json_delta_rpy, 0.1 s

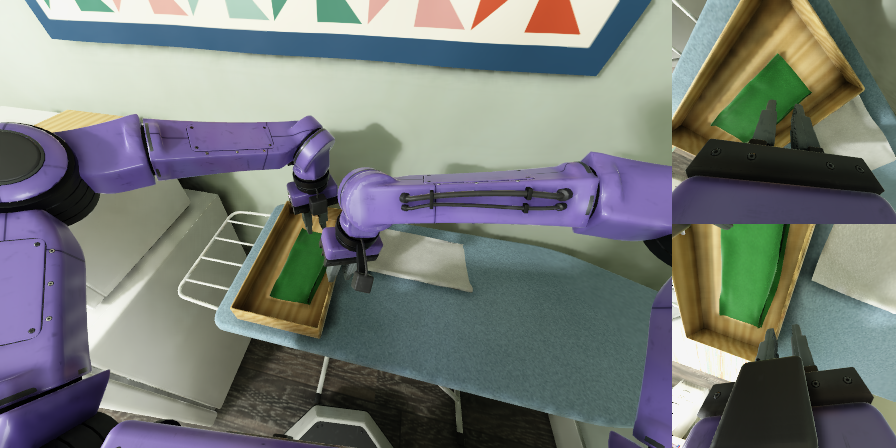R 391 29 965, 1 20 -98, 35 -92 -18, 23. L 514 95 963, 0 0 -100, 46 -89 0, 23. Base. Camera 129 8 1402, 66 7 -74, 10 -99 0

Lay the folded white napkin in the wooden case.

{"right": {"position": {"x": 1.5, "y": -16.7, "z": -0.5}, "rotation": {"roll": -0.8, "pitch": -0.3, "yaw": 3.8}, "grip": 0.27}, "left": {"position": {"x": -3.1, "y": -5.8, "z": -0.7}, "rotation": {"roll": 0.0, "pitch": 0.2, "yaw": 3.4}, "grip": 0.28}}
